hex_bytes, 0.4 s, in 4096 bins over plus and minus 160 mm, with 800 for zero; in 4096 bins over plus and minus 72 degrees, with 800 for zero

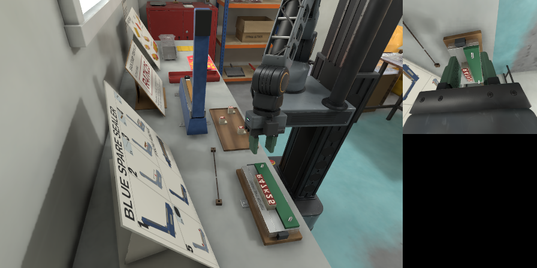R 185 413 489, 3 98 -21, 99 1 16, 38. Base. Camera 511, 2 61 79, 100 -3 0

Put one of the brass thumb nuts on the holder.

CAB7946E77FC828801989800800800
